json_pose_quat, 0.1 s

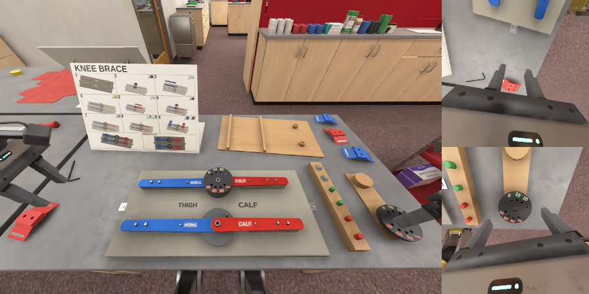R 233 -449 87, 1 -1 -100, 26 -97 1, 103. L 260 350 151, 0 0 -100, -100 -1 0, 40. Base. Head 0 47. Camera 120 0 430, 68 0 -73, 0 -100 0
{"right": {"position": [0.233, -0.449, 0.087], "rotation": [0.003, 0.991, 0.132, 0.002], "gripper": 0.103}, "left": {"position": [0.260, 0.350, 0.151], "rotation": [0.001, 0.710, -0.704, -0.002], "gripper": 0.040}, "base": [0.000, 0.000, 0.000], "head": [0.000, 0.820]}

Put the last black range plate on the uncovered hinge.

{"right": {"position": [0.234, -0.448, 0.073]}, "left": {"position": [0.260, 0.349, 0.151]}}
